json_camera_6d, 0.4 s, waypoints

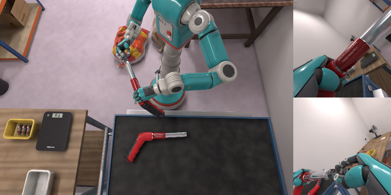R -92 -176 690, 30 89 -34, -95 25 -19, 10, tips 9 19 82, 16 36 83, 4 43 83, -7 28 37, -14 28 34. L -42 -3 646, -52 36 77, 80 -10 59, 0, tips 9 -25 79, 13 -36 80, 3 -34 79, -8 -35 78, -18 -46 72. Camera 1685, -6 -33 -94
{"right": {"position": [-0.092, -0.176, 0.690], "rotation": [0.082, -0.384, -0.920, -0.950, 0.249, -0.189], "gripper": 0.010, "thumb": [0.009, 0.019, 0.082], "index": [0.016, 0.036, 0.083], "middle": [0.004, 0.043, 0.083], "ring": [-0.007, 0.028, 0.037], "little": [-0.014, 0.028, 0.034]}, "left": {"position": [-0.042, -0.003, 0.646], "rotation": [-0.289, -0.928, 0.236, 0.802, -0.100, 0.588], "gripper": 0.000, "thumb": [0.009, -0.025, 0.079], "index": [0.013, -0.036, 0.080], "middle": [0.003, -0.034, 0.079], "ring": [-0.008, -0.035, 0.078], "little": [-0.018, -0.046, 0.072]}}

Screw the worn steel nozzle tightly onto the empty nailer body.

{"right": {"position": [-0.091, -0.176, 0.692], "rotation": [-0.190, -0.285, -0.940, -0.932, 0.354, 0.081], "gripper": 0.016, "thumb": [0.010, 0.016, 0.082], "index": [0.016, 0.040, 0.083], "middle": [0.004, 0.047, 0.083], "ring": [-0.007, 0.028, 0.037], "little": [-0.014, 0.028, 0.034]}, "left": {"position": [-0.041, -0.003, 0.645], "rotation": [-0.291, -0.929, 0.231, 0.802, -0.105, 0.588], "gripper": 0.000, "thumb": [0.015, -0.051, 0.062], "index": [0.013, -0.022, 0.074], "middle": [0.003, -0.034, 0.079], "ring": [-0.008, -0.033, 0.077], "little": [-0.019, -0.046, 0.072]}}
